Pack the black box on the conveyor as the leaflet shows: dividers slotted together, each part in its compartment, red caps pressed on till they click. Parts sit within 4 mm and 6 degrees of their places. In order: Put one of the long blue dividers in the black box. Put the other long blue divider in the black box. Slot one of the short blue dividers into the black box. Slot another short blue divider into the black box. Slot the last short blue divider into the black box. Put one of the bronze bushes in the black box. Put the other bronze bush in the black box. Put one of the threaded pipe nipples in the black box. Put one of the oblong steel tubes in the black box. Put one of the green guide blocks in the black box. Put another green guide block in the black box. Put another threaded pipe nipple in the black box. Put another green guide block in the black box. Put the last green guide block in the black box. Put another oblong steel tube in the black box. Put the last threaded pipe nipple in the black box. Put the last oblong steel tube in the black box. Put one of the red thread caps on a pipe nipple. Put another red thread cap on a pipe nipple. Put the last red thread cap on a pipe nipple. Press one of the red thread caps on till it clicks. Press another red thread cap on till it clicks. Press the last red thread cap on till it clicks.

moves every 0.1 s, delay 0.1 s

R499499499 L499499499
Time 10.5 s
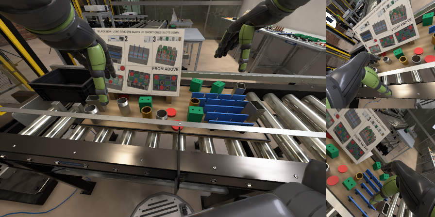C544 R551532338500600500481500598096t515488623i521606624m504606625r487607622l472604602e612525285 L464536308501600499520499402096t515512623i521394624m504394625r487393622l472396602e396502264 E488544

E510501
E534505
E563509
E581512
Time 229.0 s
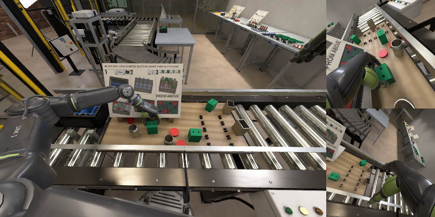C547 R588531310500600500519500598096t515488623i521606624m504606625r487607622l472604602e624524237 L483624338502598479400501492034t515487624i515420625m506456566r491460559l479461553e396567308 E510547

L499482500
L499471500m500499498r499499499
L499458499
L498451499499499500500l500499499e499479502
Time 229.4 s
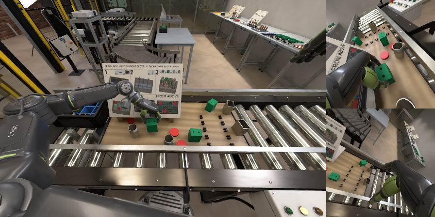C547 R588531310500600500519500598096t515488623i521606624m504606625r487607622l472604602e624524237 L483617338503598479400501492034t515487624i515420625m506456563r490459557l479460552e396564307 E510547

L493455501499496501500r500499499e496479499
L486466503498491503500e492482495
L478479504497487505500
L473487505497484505500
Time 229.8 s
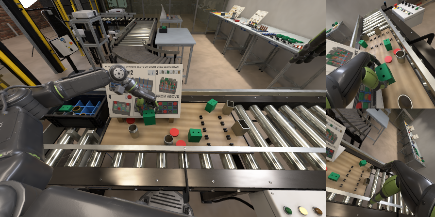C547 R588531310500600500519500598096t515488623i521606624m504606625r487607622l472604602e624524237 L480600339502597478401499486035t515487624i515420625m506455563r490458556l478459551e393557307 E510547

L471490505497482506500
L470491505497482506500
L471492505497482506500
L471492506497482506500
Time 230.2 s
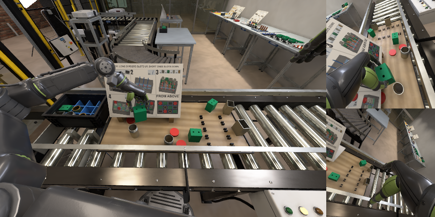C547 R588531310500600500519500598096t515488623i521606624m504606625r487607622l472604602e624524237 L468595341500596473408489462035t515487624i515420625m506455563r490458556l478459551e387553301 E510547

L471491506497482506500
L471491506497482506500
L470491505496482506500
L470491505495482505500
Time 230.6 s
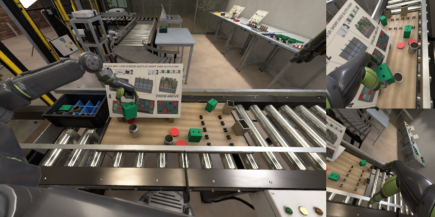C547 R588531310500600500519500598096t515488623i521606624m504606625r487607622l472604602e624524237 L456592344499595469423479439035t515487624i515420625m506455563r490458556l478459551e382551295 E510547

L470491506494482504500
L470492506494482504500e495494492
L470492506494482503500e495494492
L470491506494482503500
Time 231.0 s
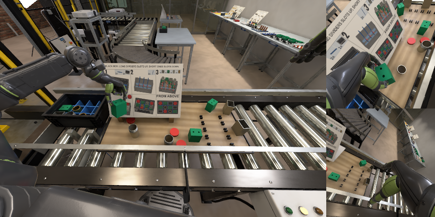C547 R588531310500600500519500598096t515488623i521606624m504606625r487607622l472604602e624524237 L443589347503592461444469423035t515487624i515420625m506455563r490458556l478459551e379549291 E510547

L470491505494482504500
L471492505494482504500
L471493505494482503500
L472493506495484503500
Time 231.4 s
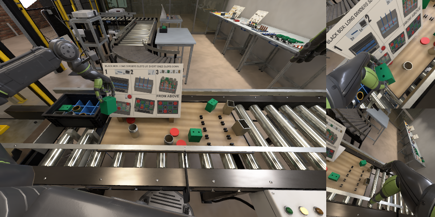C547 R588531310500600500519500598096t515488623i521606624m504606625r487607622l472604602e624524237 L431586349510588454467460414035t515487624i515420625m506455563r490458556l478459551e377548288 E510547

L482494503497490502500
hold
hold
hold
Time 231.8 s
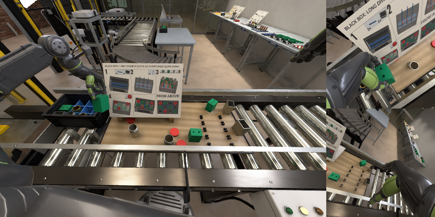C547 R588531310501600500519500598096t515488623i521606624m504606625r487607622l472604602e625524237 L423584351516586452482455413035t515487624i515420625m506455563r490458556l478459551e377547287 E510547

hold
L501499499
L502499499
hold
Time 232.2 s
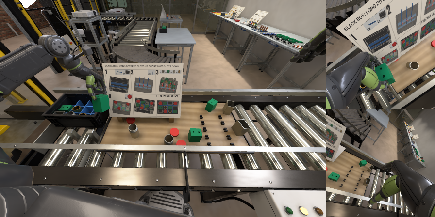C547 R588531310500600500519500598096t515488623i521606624m504606625r487607622l472604602e624524237 L423584351515586452482455413035t515487624i515420625m506455563r490458556l478459551e377547287 E510547

hold
hold
L489498503501492501500
L478499507502484501500
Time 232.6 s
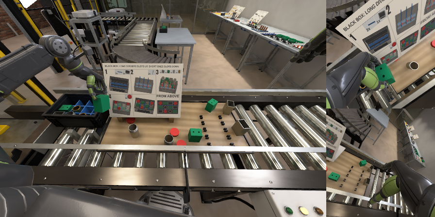C547 R588531310500600500519500598096t515488623i521606624m504606625r487607622l472604602e624524237 L424585351515586452482455413035t515487624i515420625m506455563r490458556l478459551e377547288 E510547

L474499509504481501500
L474501510505481501500
L476501511505481502500
L476502511505481502500
